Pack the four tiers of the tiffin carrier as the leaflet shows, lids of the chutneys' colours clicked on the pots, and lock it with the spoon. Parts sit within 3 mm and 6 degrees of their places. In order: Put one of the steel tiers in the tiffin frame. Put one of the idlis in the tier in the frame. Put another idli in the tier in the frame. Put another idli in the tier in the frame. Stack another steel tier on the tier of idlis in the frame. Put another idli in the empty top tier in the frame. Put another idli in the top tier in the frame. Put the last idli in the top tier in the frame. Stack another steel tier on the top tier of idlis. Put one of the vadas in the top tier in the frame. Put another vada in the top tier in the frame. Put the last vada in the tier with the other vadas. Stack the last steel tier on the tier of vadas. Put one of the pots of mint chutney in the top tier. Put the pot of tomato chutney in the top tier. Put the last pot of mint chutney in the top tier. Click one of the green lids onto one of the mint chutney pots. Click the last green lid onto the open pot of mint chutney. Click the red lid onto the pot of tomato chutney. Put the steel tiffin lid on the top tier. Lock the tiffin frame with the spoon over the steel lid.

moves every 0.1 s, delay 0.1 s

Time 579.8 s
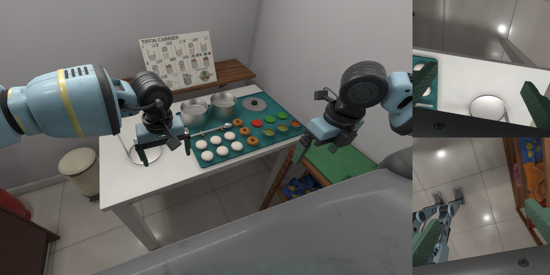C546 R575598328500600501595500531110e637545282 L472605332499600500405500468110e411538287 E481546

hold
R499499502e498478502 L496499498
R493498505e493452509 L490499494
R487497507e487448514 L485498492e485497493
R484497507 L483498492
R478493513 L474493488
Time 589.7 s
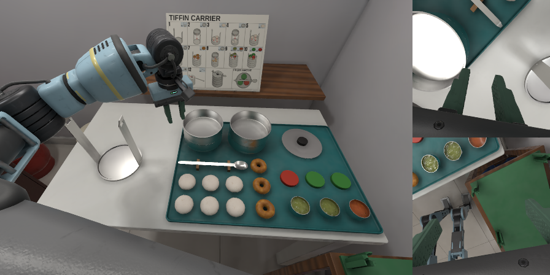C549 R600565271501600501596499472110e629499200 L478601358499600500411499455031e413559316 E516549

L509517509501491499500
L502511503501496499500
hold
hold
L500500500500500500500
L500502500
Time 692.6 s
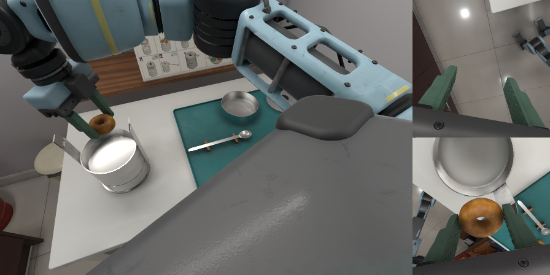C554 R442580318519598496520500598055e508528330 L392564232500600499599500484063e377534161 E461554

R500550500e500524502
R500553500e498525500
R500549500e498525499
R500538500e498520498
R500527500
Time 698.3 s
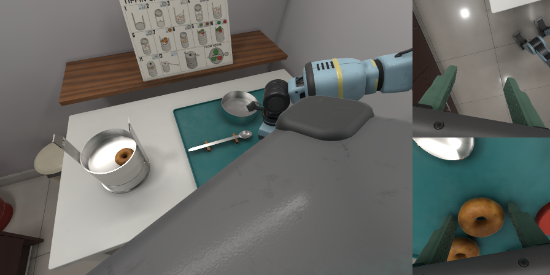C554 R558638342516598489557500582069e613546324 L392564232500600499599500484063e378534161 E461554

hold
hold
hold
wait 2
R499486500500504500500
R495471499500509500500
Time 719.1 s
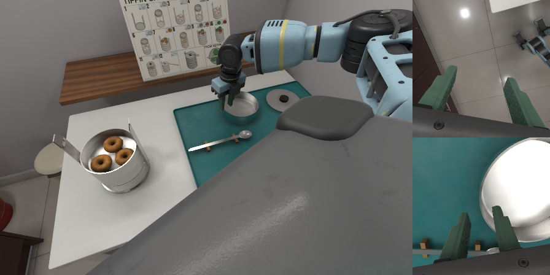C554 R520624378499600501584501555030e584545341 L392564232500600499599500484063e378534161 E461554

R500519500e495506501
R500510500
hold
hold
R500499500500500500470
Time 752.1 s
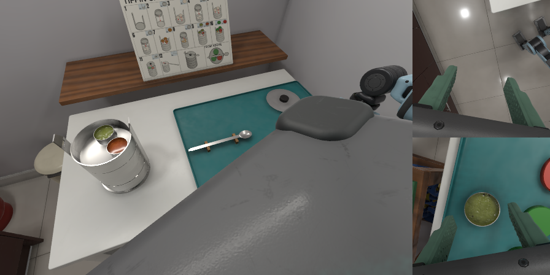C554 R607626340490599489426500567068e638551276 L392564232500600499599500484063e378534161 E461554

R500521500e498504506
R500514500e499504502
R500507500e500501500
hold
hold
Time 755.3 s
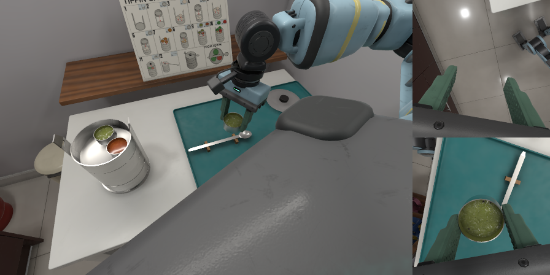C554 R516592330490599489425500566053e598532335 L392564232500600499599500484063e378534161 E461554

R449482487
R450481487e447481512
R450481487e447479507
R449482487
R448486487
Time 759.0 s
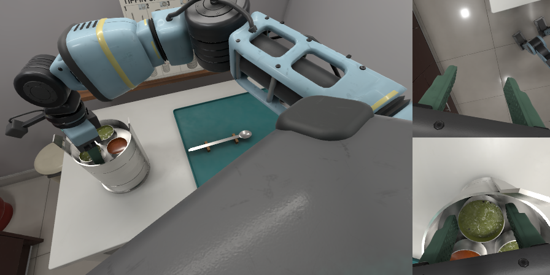C554 R426603312490599489426500567062e506534329 L392564232500600499599500484063e378534160 E461554

R500470500
R501456501e504475499
R505451501500500500510e507472500
R518455505e520474508
R533467509500500499500e532479515
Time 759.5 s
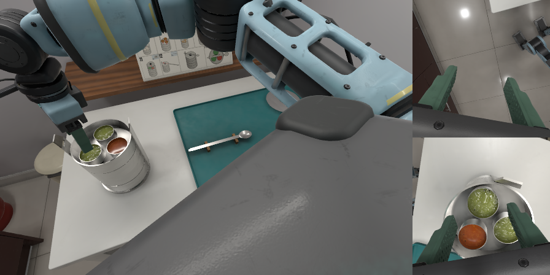C554 R427583313489599489426499567072e508524329 L392564232500600499599500484063e378534161 E461554

R544481514e541485520
R550493516500500499500e546492521
R554503517501500498500e550498520
R554502517e551499517
R554507516e549504514
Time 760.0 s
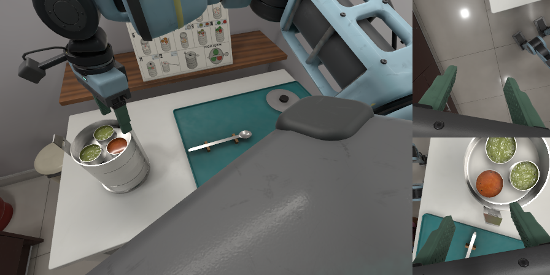C554 R452577320491599491426499567072e530517339 L392564232500600499599500484063e378534160 E461554

R553508517500500498500e549503510
R552512517501500498500
R552514516
R552515515501500499500
R551515516e551512498
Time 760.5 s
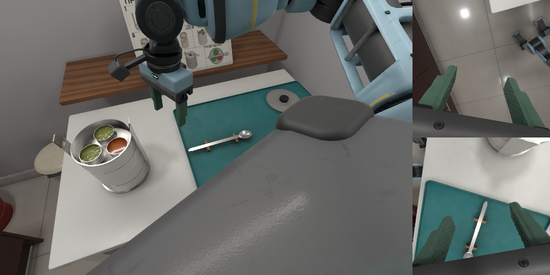C554 R481582329492599492426499567072e558520344 L392564232500600499599500484063e378534160 E461554

R550516516501500498500e549512495
R551516516e549514492
R551516515e549516488
R551515515501500499500e549515484
R550515516
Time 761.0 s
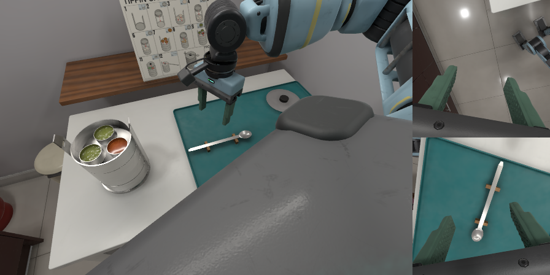C554 R508591337494600493426500567072e586528340 L392564232500600499599500484063e378534160 E461554

R550515516501500499500
R550515515501500498500
R551515515
R551515516501500499500
R551516516501500499500
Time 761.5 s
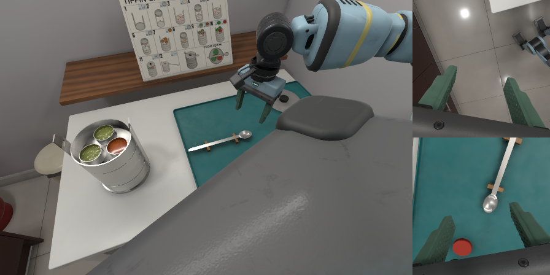C554 R536599345495600495426500567072e610538327 L392564232500600499599500484063e378534160 E461554

R550516516501500499500
R550515516502500499500e525514468
R550515516e522514470
R550515516501500499500e519511472
R551515516e515508475
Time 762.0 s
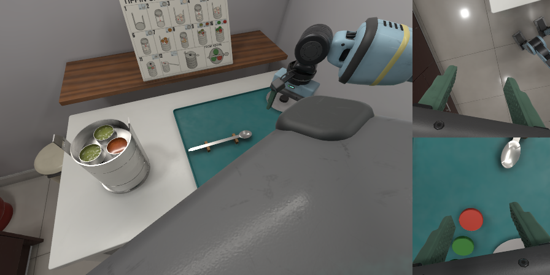C554 R563607353496600497426499567072e625545310 L392564232500600499599500484063e378534160 E461554

R551515516501500499500e512509477
R550516516502500498500
R549516516
R545519514
R538522512501500499500e503503493
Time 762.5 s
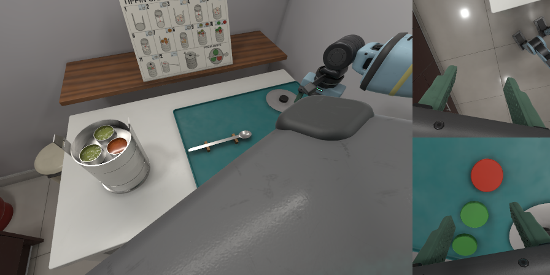C554 R590616362498600499426500567072e631549298 L392565232500600499599500484063e378534161 E461554

R524522507e501503497
R510517503e500503499
R502509502e499500502
hold
R500500500
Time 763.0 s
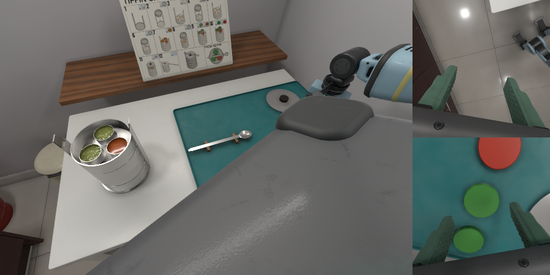C554 R599625364499600500426500567072e632550297 L392564232500600499599500484063e378534160 E461554

hold
R500501500
R500510500
R500519500
R500525500
R500526500
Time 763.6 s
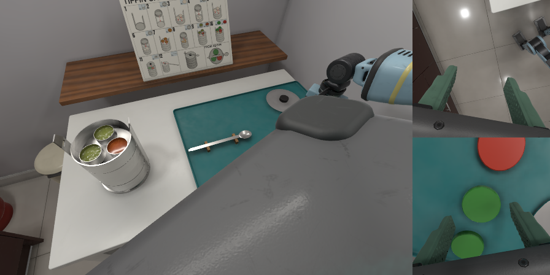C554 R599630364499600500426500567072e631550299 L392564232500600499599500484063e378534161 E461554

R500521500501500500500
R500514500e497495507
R500507500
R500502500
hold
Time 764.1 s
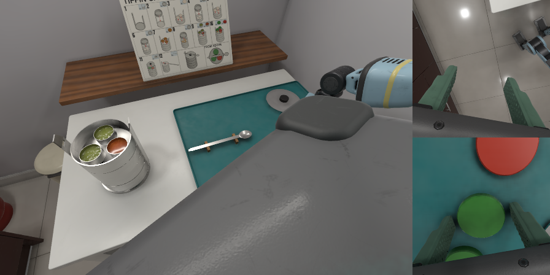C554 R599638365500600500426499567072e629547303 L392564232500600499599500484063e378534160 E461554

R500500499500500500474
hold
R500500500
hold
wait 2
R499486500
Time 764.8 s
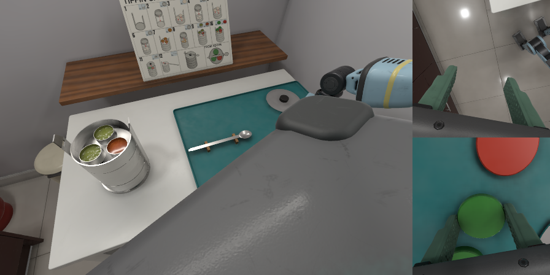C554 R599638364499600500426499567058e629548303 L392564232500600499599500484063e378534160 E461554

R495472499
R483466494
R469467490499501500500
R459472487e498501503
R453478485
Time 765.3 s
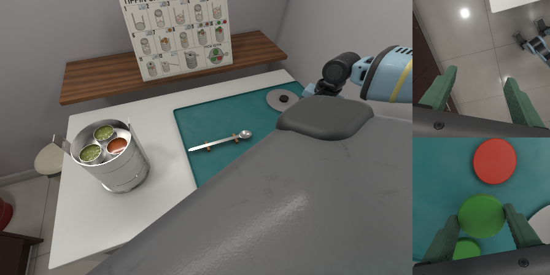C554 R592625362499600500426499567058e631547300 L392564232500600499599500484063e377534161 E461554

R451481485500501500500
R451482485
R450482485
R450482484499501500500
R451481485
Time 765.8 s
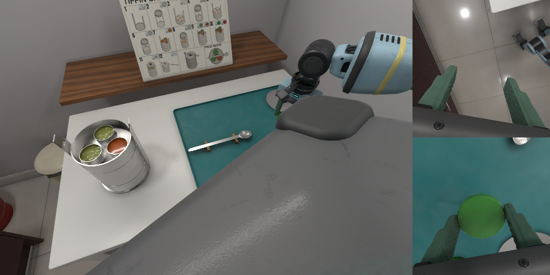C554 R566615354500600500427500568058e626545308 L392564232500600499599500484063e377534161 E461554

R452481485500501501500
R451481485
R451481484
R451481485500501500500
R450481485e461483531
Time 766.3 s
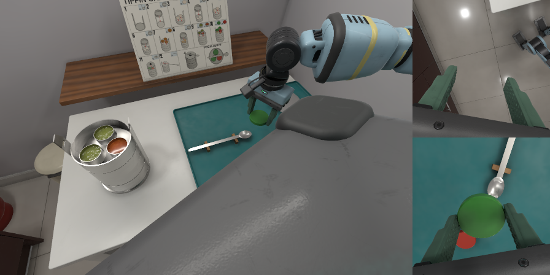C554 R539604346499600500428499569058e613540324 L392564232500600499599500484063e377534161 E461554

R451482485499501500500e456479529
R451481485
R451481485
R451481485500501501500
R451482485
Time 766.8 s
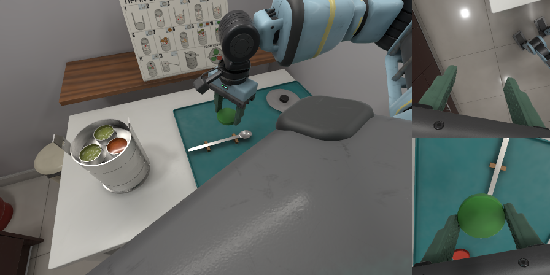C554 R513594338500600500429500571058e590530339 L392564232500600499599500484063e378534161 E461554

R451482485500501500500e448484512
R450481485e448483507
R450481485e450483503
R450483485500501501500e449485499
R450485485
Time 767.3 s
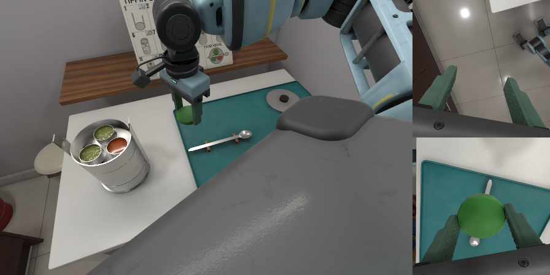C554 R486584330500600499430500572058e562522344 L392564232500600499599500484063e378534161 E461554

R449489484
R449492484
R449497484500501500500e448497487
R448499484e449497483
R447501484501501501500e449500480
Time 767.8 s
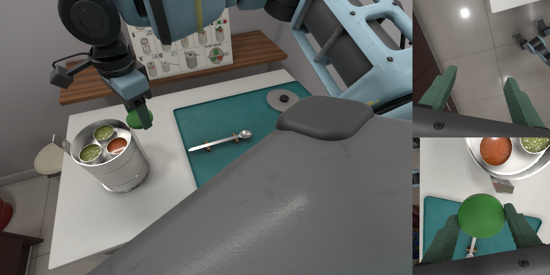C554 R458578322500600499431501573058e533518340 L392564232500600499599500484063e378534161 E461554

R448502484e452504477
R451501485500501501500e454504475
R455500487
R467502490
R479500494
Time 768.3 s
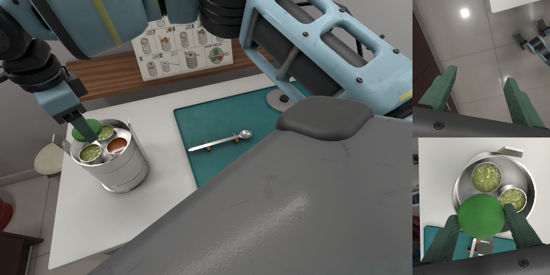C554 R432578314500600499433501574058e508519327 L392564231500600499599500484063e378534161 E461554

R491501498
R497500500
hold
hold
R500512501
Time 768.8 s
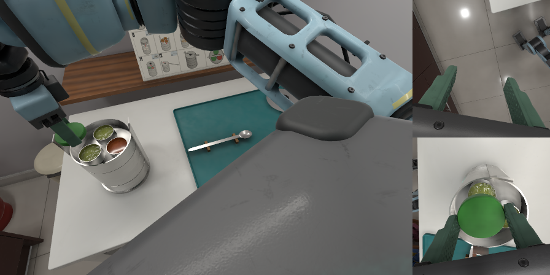C554 R426578312499600499433500574058e502521324 L392564231500600499599500484063e378534160 E461554

R501525501
R501534500
R500535500e497515501
R500529500
R500519500
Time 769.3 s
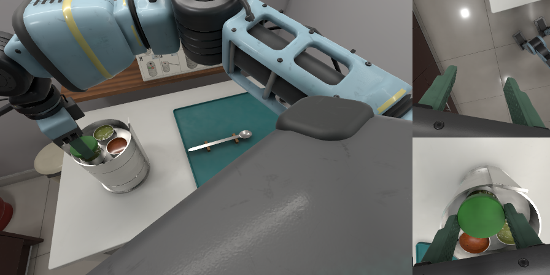C554 R426593312499600499433500574058e502528325 L392564232500600499599500484063e378534161 E461554

R500510500
hold
hold
hold
R500502499
R500505499
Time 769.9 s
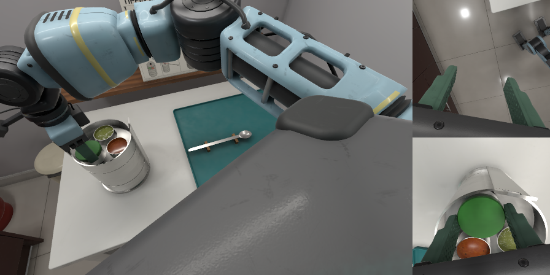C554 R426597312499600499433500574058e501530325 L392564232500600499599500484063e378534161 E461554

R500506500
R500505500
hold
hold
R501505500
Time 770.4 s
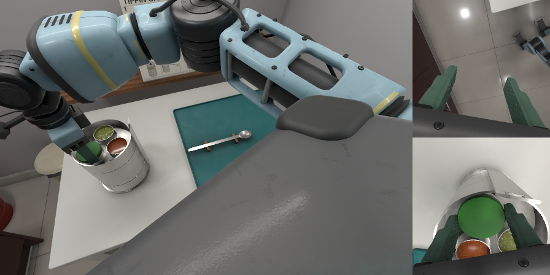C554 R425598312498600500433499574058e501531325 L392564232500600499599500484063e377534161 E461554

hold
hold
R501500500499500500500
R501496500498500500500
R500496501
